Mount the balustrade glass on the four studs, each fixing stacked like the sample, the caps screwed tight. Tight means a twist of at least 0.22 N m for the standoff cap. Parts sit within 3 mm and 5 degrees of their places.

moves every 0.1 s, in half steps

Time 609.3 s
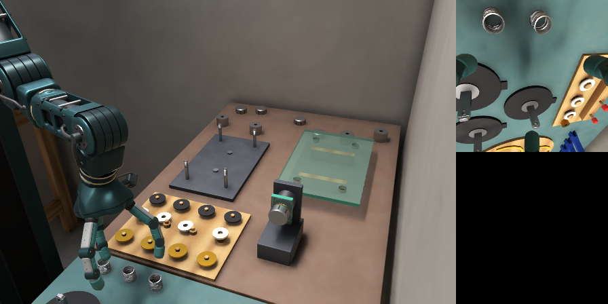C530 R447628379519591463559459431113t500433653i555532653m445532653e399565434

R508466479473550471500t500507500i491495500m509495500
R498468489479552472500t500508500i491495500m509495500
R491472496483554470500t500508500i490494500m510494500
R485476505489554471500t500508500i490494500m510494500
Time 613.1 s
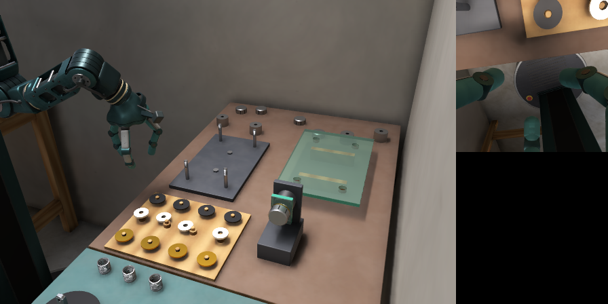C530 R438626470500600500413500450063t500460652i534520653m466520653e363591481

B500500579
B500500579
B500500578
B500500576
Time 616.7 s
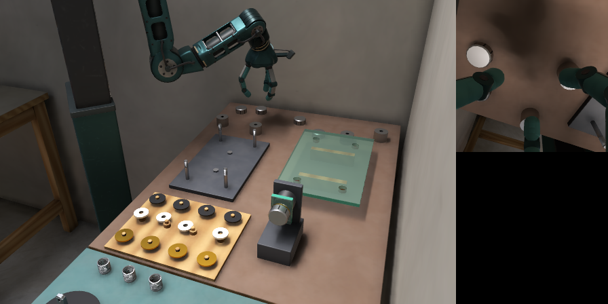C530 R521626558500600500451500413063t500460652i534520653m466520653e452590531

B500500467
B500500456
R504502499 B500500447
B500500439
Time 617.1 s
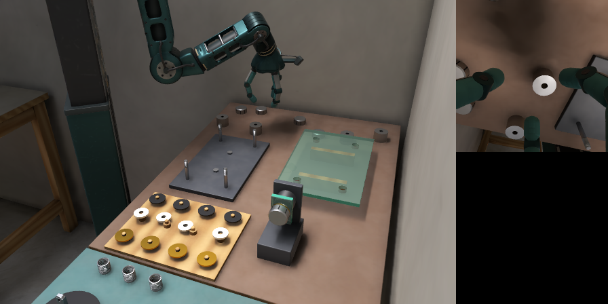C530 R526626545500600500439500420063t500460652i534520653m466520653e453590528

R498498498 B500500432
B500500428
B500500425
R500500500500502500500 B500500423
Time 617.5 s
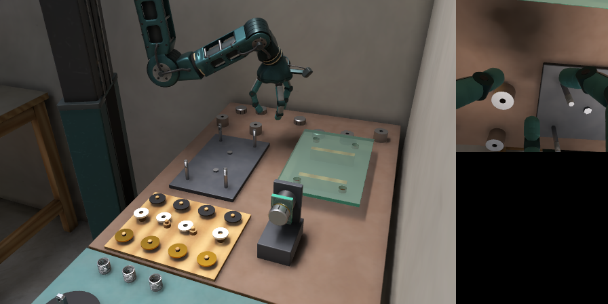C530 R528626522500600500423500436063t500460652i534520653m466520653e453590523

B500500424
B500500426
B500500431
B500500437
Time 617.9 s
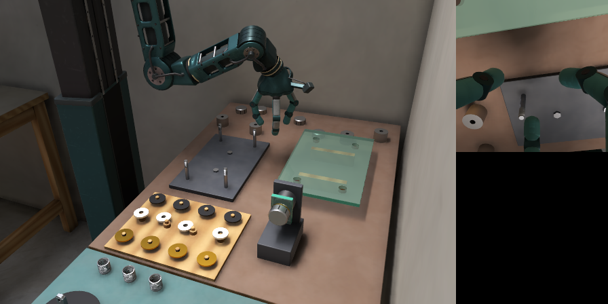C530 R525626500500600500411500455063t500460652i534520653m466520653e453590517

B500500444
B500500453
B500500464
B500500474
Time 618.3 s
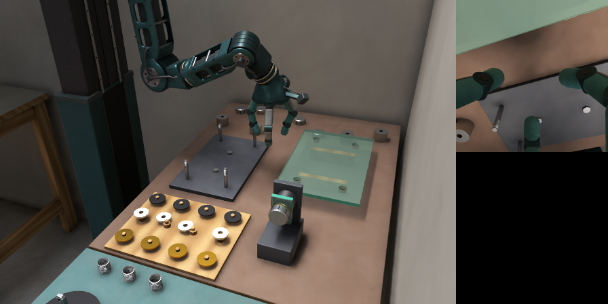C530 R521626487500600500405500467063t500460652i534520653m466520653e451590513

R502500502 B500500486
R502500502500498500500
hold
hold
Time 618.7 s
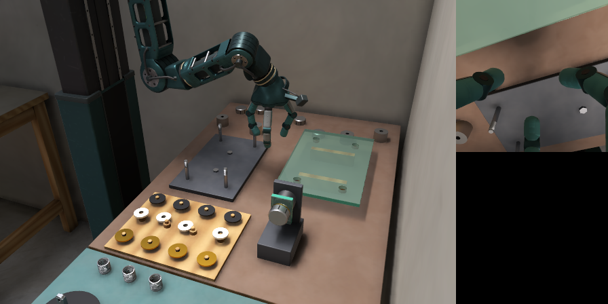C530 R521626486500600500405500468063t500460652i534520653m466520653e451590513

hold
hold
R499500518500494500500t500501500
R497502540500488500500
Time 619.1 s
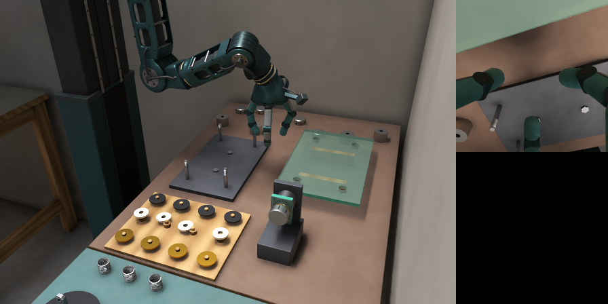C530 R521626489500600500406500465063t500460652i534520653m466520653e451591513

R493504558500480500500
R493504570500476500500
R493506582500470500500
R493508592500466500500
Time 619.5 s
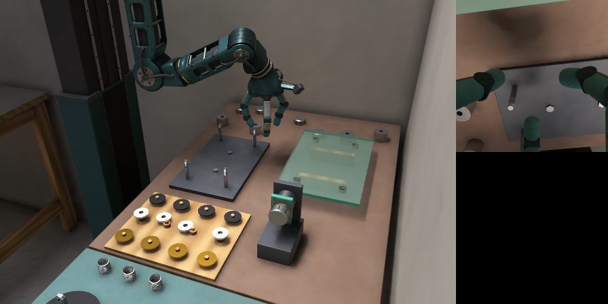C530 R519627505500600499415499447063t500461652i534520653m466520653e446591516

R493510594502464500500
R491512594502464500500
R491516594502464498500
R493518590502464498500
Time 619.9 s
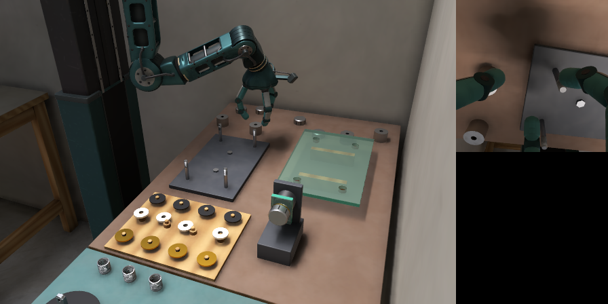C530 R517630526500600499433499426063t500461652i534520653m466520653e442591516

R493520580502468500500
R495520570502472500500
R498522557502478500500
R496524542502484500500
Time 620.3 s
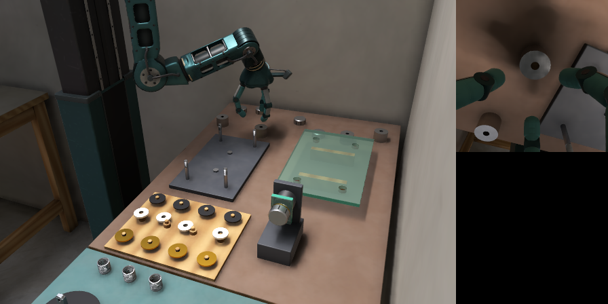C530 R516635540500600499449499414063t500461652i534520653m466520653e443591515

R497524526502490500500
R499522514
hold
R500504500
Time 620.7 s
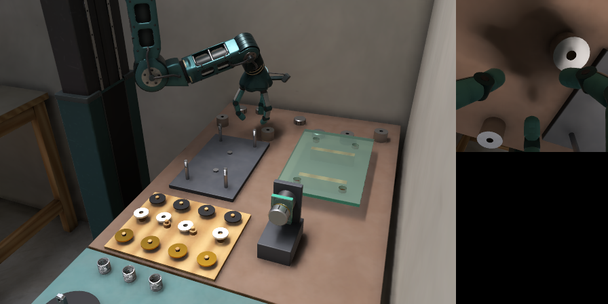C530 R516639543499600500452500412063t500461652i534520653m466520653e444591515

hold
hold
R513496484500506498500
R526494470500514498500
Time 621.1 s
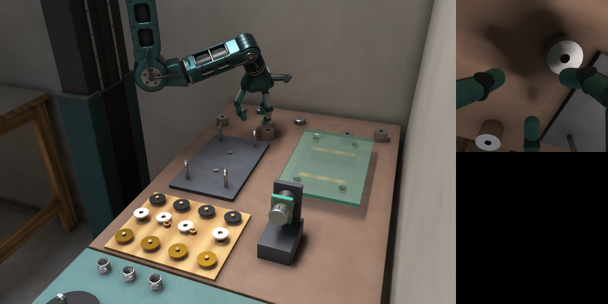C530 R518638541500600500449500414063t500461652i534520653m466520653e444591515

R533496464500516500500
R533498464500516500500
R526500470500512500500
R516504479498508500500
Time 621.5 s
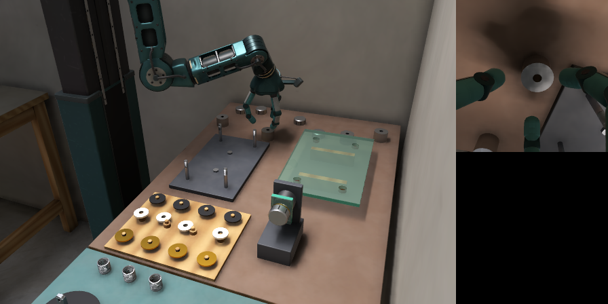C530 R524638534500600501440500420063t500461652i534520653m466520653e448591516

R508502489498504500500
hold
R500500500
hold
R500504500t500502500i497498500m503498500
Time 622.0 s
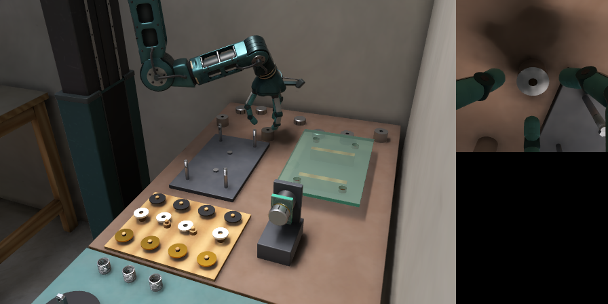C530 R525638533500600500439500421063t500461652i534520653m466520653e449591516

R502520500t500504500i495497500m505497500
R502536500t500504500
R500536500t500504500i495497500m505497500
R500530500t500504500i495497500m505497500
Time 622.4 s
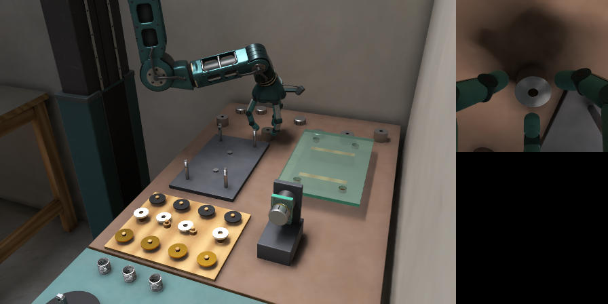C530 R525644533500600500439500421052t500465652i530517653m470517653e449591516

R500518500t500504500i495497500m505497500
R500508500t500504500i495497500m505497500
R500504500t500504500i495497500m505497500
R500504500t500504500i495497500m505497500
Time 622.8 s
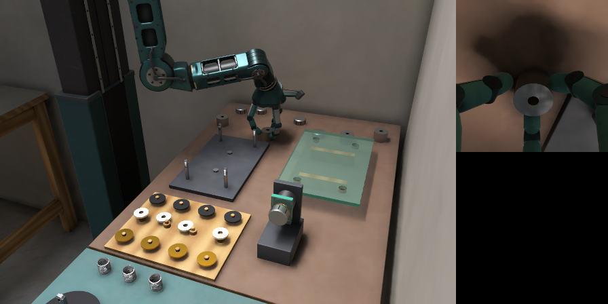C530 R525647533500600500439500421040t500470652i524514653m476514653e448591516

Rt500504501i498499500m505497500
Rt500504500i500500499m500500499
Rt500505500i500500499m500500499
Rt500505500
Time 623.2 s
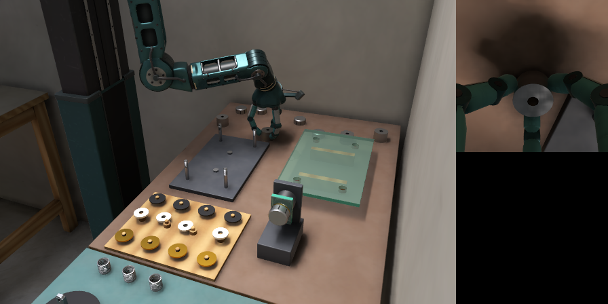C530 R525648533500600500439500421036t500475652i524514653m477514653e448591516

Rt500505500
Rt500505498i492495497m509495497
R500496500t500511495i484491493m517490493
R498482498500502500500t500516491i477487488m524486487
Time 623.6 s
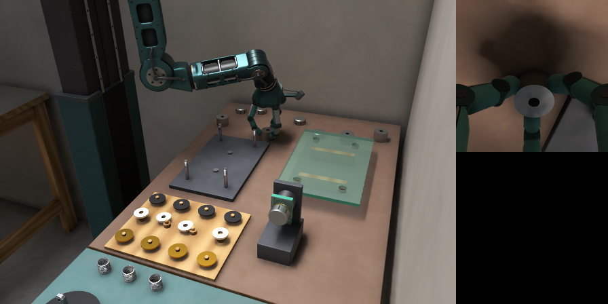C530 R525647533500600500439500421033t500477652i522513652m477513652e448591516

R497462495t500515492m523487488
R489448484500506500500i479488489
R481440470500510500500
R473434460500512500500i479489490
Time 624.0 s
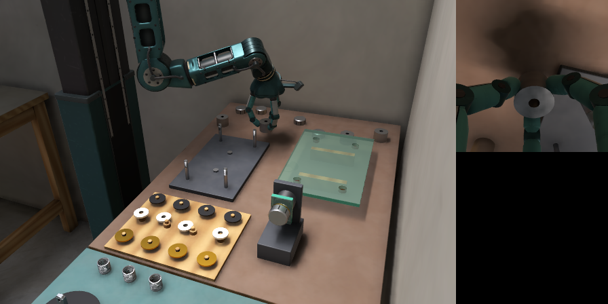C530 R523637530500600500436500423032t500478651i521512652m478513652e446591516

R472430456500514500500i479489490
R474436456500516502500
R475446461500516502500i479489489
R480456468498512500500
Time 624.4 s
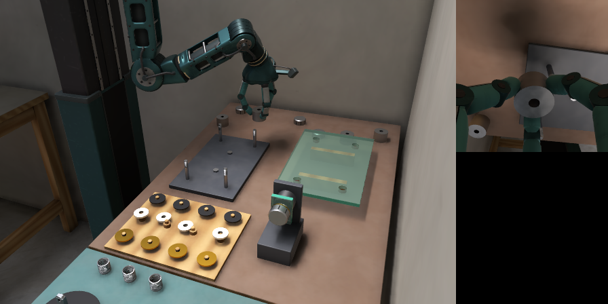C530 R517623520500600500427501431032t500478651i521512652m478513652e443591516

R482464474498510500500t500514494i479489489
R486474479500510502500i479490489
R489484484500508502500i479490489m523487488
Ri479490489
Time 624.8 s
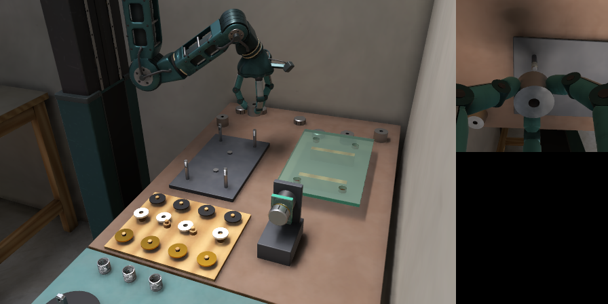C530 R514618515500600500423500437032t500478651i521512652m478513652e443591517

R498498498i479490489
Ri479490489m523488487
Ri479490489m523488487
R500504500i479490489m523488487
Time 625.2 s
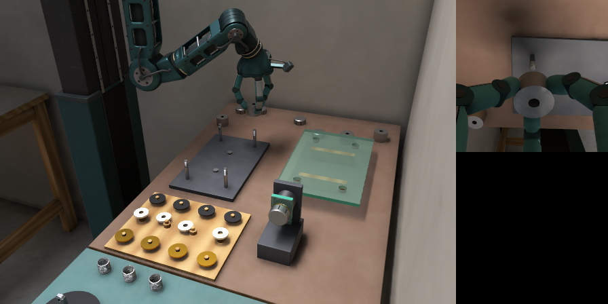C530 R513618515500600500422500437032t500478651i521512652m478513652e442591517

R502540500499500504500i479490489m523488488
R504574501497500506500i479490489m523488488
R502560500i478491489m523488488
R500526500i478491489m523488488
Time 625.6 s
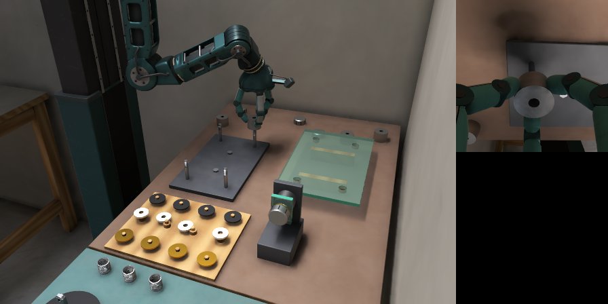C530 R514629515497600498423497437032t500478651i521512652m478513652e440590517

R500510500i478491489m523488488
R500508500i478491489m523488488
R500514500i478491489m523488488
R500526500i478491489m523488488
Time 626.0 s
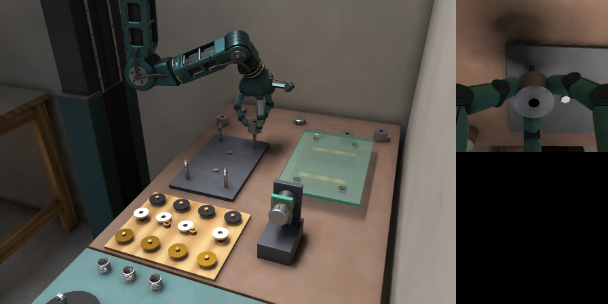C530 R514632515498600498423497437032t500478651i521512652m478513652e439590517

R500550500i478491489m523488488
R500566500i478491489m523488488
R498550500i478491489m523488488
R500524500i478491489m523488488
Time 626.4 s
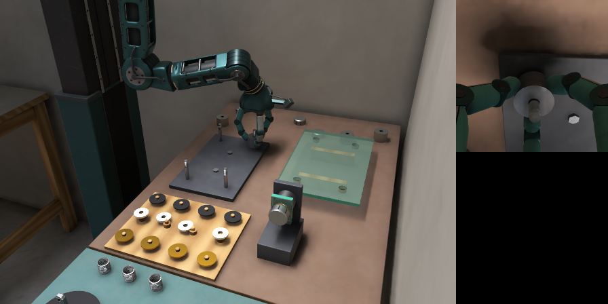C530 R514644515497600498423497437032t500478651i521512652m478513652e437590517

R500506500i478491489m523488488
Ri478492489m523488488
Ri478492489m523488488
R500500500i478492489m523488488
R500502500t500511496i483494493m518491492
R500502500500498500500t500504499i494498498m506497498
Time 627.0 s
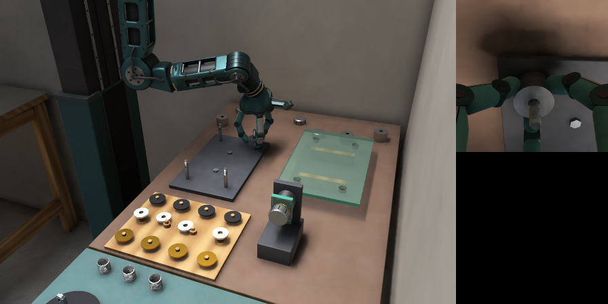C530 R514645515498600498423497437032t500478652i521512652m478513652e437590518

R500502500500494500500t500499500i501500500m499500500
R500502500500494500500t500499500
R500500500500496502500t500498500i501501500m499501500
R500490500t500498500i502501500m499501500
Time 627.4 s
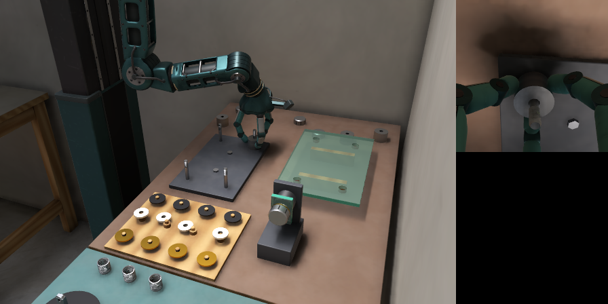C530 R514645515497600498425497434037t500476652i523514652m475514653e437590517

R500478500t500493500i505503500m496503500
R500466500500502500500t500487500i510506500m491505500
R500456500500504500500t500485500i511506500m489506500
R500454500
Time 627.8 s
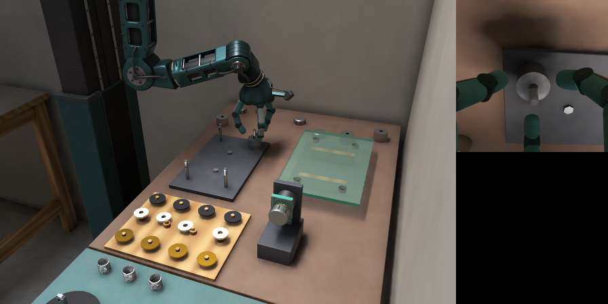C530 R514636515498600498424497435060t500462652i533519652m467519653e438590517

R500454500500502500500m496502500
R500460500500504500500
R500470500
R500484500
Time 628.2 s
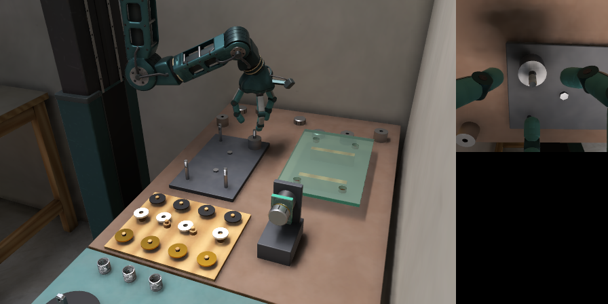C530 R514629515498600498423497437065t500459652i535520652m464521653e440590517

R500494500
hold
hold
B501500500
B509500500
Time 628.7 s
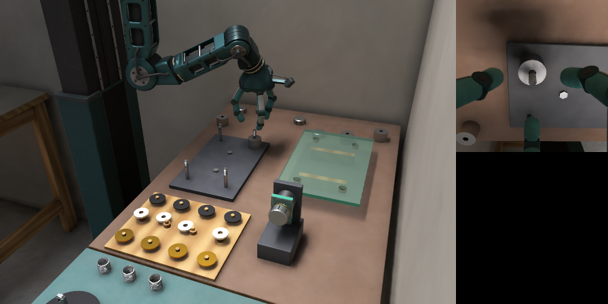C530 R514628515498600498423497437065t500459652i535520652m464521653e440590517

B522500499
B531500499
B528500500
B516500500
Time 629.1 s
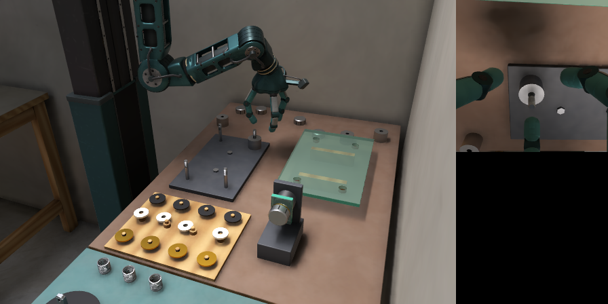C530 R525629511497600498423497437065t500459652i535520652m464521653e450590513

hold
hold
hold
hold
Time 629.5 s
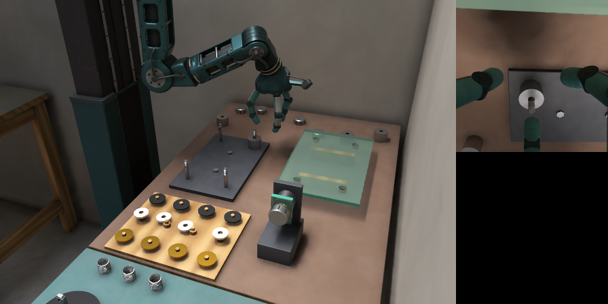C530 R524628511498600498423497437065t500459652i536520652m464521653e451590512

hold
hold
hold
hold
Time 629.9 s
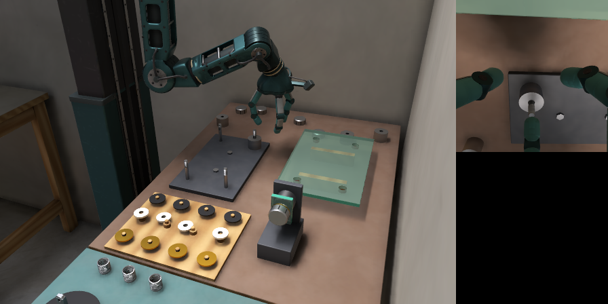C530 R526629510497600498423497437065t500459652i536520652m464521653e451590512

R493498503
R500500500t500501500i499499500m501499499
R518500501500496500500t500502500i497498500m504498499
R538500505500490500500t500500501i499500500m501499500
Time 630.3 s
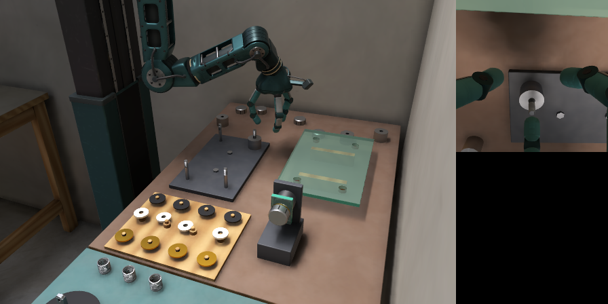C530 R526628511498600498423497436063t500460652i535520652m466520652e453591512

R555502512500486500500t500502500i496498500m504498500
R568502517502482500500t500501500i501500500m499500500
R580502519502478498500t500501500
R590502519500476498500m498501500
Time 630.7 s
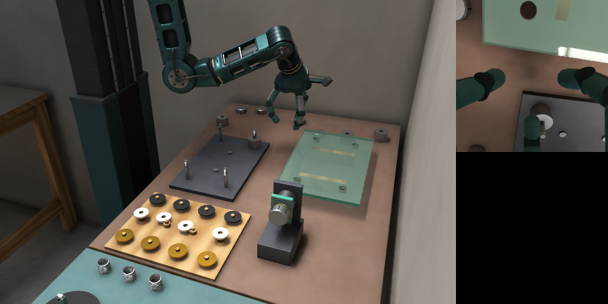C530 R541629514498600498433497426061t500461652i533519652m467519652e468590510

R596504520500474498500
R598506520502474498500
R596510520502476498500
R592512519502476498500
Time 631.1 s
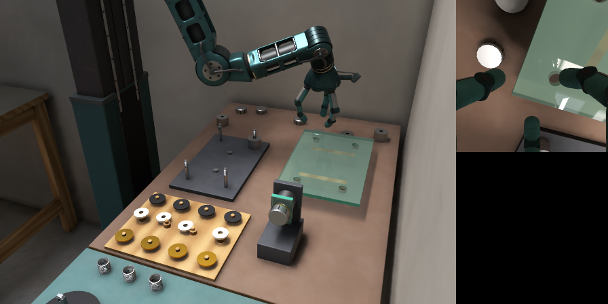C530 R562630518498600499448498415062t500461652i534520652m466520652e489585509

R582514517502478498500
R572516516502482498500
R559520513500486498500
R547522509500490498500
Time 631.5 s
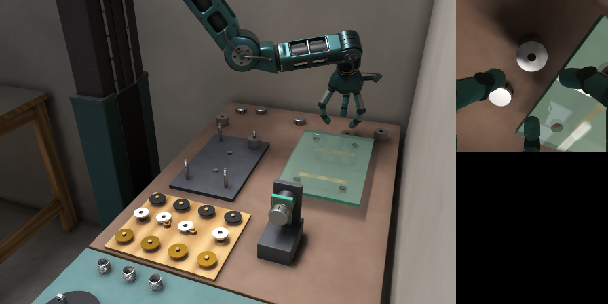C530 R579634522499600499461499408062t500461652i534520652m466520652e506575509

R531524506500494498500
R515522505500496498500
R506514503
hold
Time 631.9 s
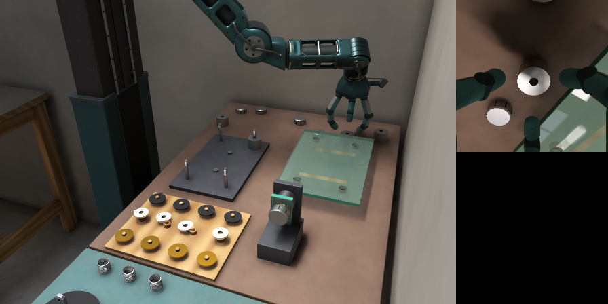C530 R583639523500600500464499407062t500461652i534520652m466520652e512571509

hold
hold
R500520498t500502500i499499500m501499500
R501538496t500505500i496498500m504498500
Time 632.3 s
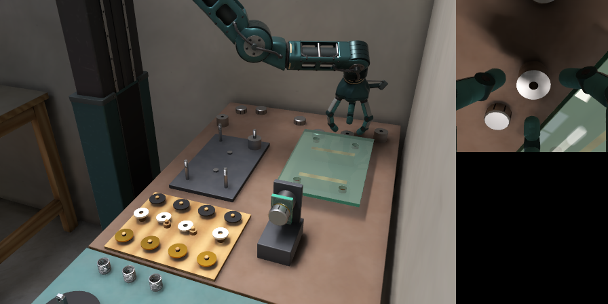C530 R583641523500600500464500407061t500462652i534520652m466519652e512571509

R500538498t500505500
R500528500t500505500i496498500m504498500
R500518500t500505500i496498500m504498500
R500508500t500505500i496498500m504498500
